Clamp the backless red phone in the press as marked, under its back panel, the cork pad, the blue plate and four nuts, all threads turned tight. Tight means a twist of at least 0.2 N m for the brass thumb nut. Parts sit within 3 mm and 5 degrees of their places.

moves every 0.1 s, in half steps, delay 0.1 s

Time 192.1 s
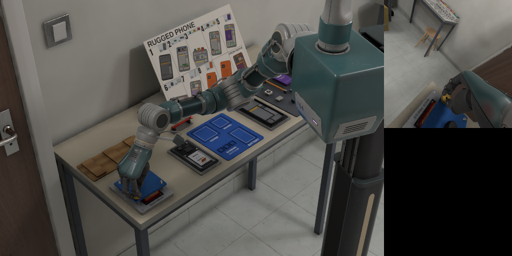C537 R454782558498600497436496423004t504539622i524553624m508564624r490540561l479539555e527750634

R502536517507576495500t513515496i499496499m498487498l500500498
R502534519508566493500t514514496i499498499r500501497l500500498
R502534519506546493500t515512497l500501498
R502534521506524493500i499500500m497487498
Rt512511497i499501500r499501499l500501499
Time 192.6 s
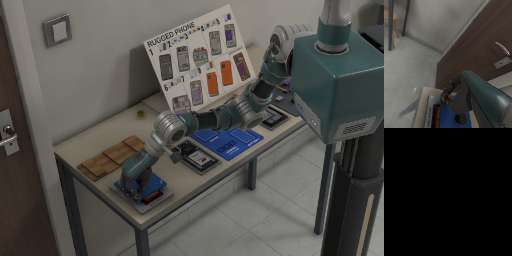C537 R455782557496600497407495465002t505541622i523549622m509566624r491541558l479540552e537759623

Rr499501499l500501499
Rt511510497
R501524523t511508498i500502501m498488498
R501506523t509497501i501510503m498495500r500500503l501499502
R499482531504508493500t507486502i503518503m499502500r500499508l501498506
R498454538503512495500t503480503i501519502m499504500l501498507
